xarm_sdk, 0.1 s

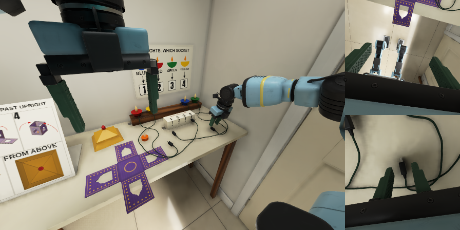R 599 -521 827, 25 -1 -97, -4 -100 0, 34. L 429 -48 1104, 0 0 -100, 0 -100 0, 110. Base. Camera 231 -44 1203, 76 -42 -50, -48 -88 0
right.set_servo_cartesian([599.4, -520.9, 827.1, -180.0, -14.3, -2.3])
right.set_gripper_position(263)
left.set_servo_cartesian([429.0, -47.9, 1104.3, -180.0, 0.0, 0.0])
left.set_gripper_position(850)
base.move(0.0, 0.0, 0.0)

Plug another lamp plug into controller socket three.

right.set_servo_cartesian([595.6, -519.4, 804.6, -180.0, -14.2, -2.3])
left.set_servo_cartesian([429.1, -48.0, 1104.2, -180.0, 0.0, 0.0])
